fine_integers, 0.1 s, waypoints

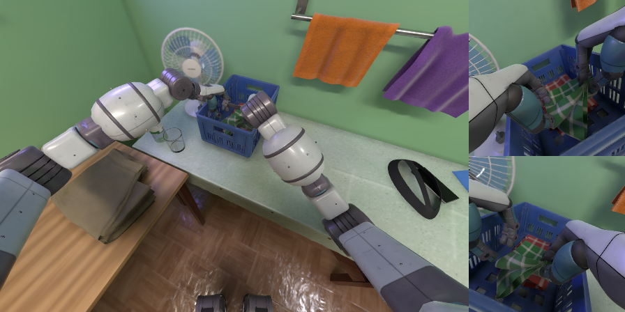R 771 -56 883, 27 18 -94, 90 -39 19, 0, tips 22 44 153, 30 64 155, 6 64 154. L 818 53 881, 4 -28 -96, -82 54 -18, 27, tips 21 -35 153, 30 -81 154, 6 -82 154. Base. Head 0 54. Camera 209 0 1381, 58 0 -81, 0 -100 0
77111,-5562,88281,25616,17346,5208,0,2156,4426,15346,3044,6392,15522,595,6439,15383,81825,5320,88074,14069,-26685,4000,2671,2136,-3454,15339,2962,-8143,15444,584,-8186,15419,0,0,0,5,9484

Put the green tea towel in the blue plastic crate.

77172,-5581,88267,25622,17347,5206,0,2586,8175,13679,2865,3844,14228,674,5345,14785,81824,5323,89074,14043,-26799,4059,2716,2148,-3428,15353,2967,-8168,15451,572,-8217,15446,-51,8,5,-25,9477
